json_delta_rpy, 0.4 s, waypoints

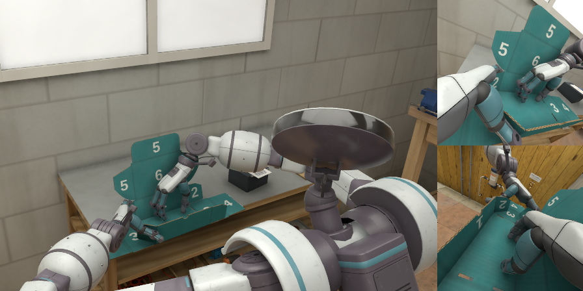R 764 44 844, -13 2 -99, 0 100 2, 60, tips 21 17 153, 30 98 155, 5 98 154. L 728 155 857, 4 -83 -56, -100 -4 -1, 119, tips 20 43 131, 30 -158 131, 6 -145 145. Base. Camera -423 693 1784, 73 -51 -45, -55 -83 5

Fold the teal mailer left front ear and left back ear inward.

{"right": {"position": {"x": -3.0, "y": -1.0, "z": -12.4}, "rotation": {"roll": 0.1, "pitch": 1.2, "yaw": -0.1}, "grip": 0.47, "thumb": {"thumb_x": 3.7, "thumb_y": 4.4, "thumb_z": 0.7}, "index": {"index_x": -0.2, "index_y": -0.4, "index_z": 0.0}, "middle": {"middle_x": 0.2, "middle_y": 0.7, "middle_z": 1.8}}, "left": {"position": {"x": 3.9, "y": 2.2, "z": -2.0}, "rotation": {"roll": 0.0, "pitch": 0.0, "yaw": 0.3}, "thumb": {"thumb_x": 1.0, "thumb_y": -6.6, "thumb_z": 4.5}, "index": {"index_x": 0.1, "index_y": 4.9, "index_z": 4.8}, "middle": {"middle_x": 0.0, "middle_y": 5.5, "middle_z": 2.8}}, "base": {"forward": -0.2, "left": 0.0, "turn_left": 0.0}}
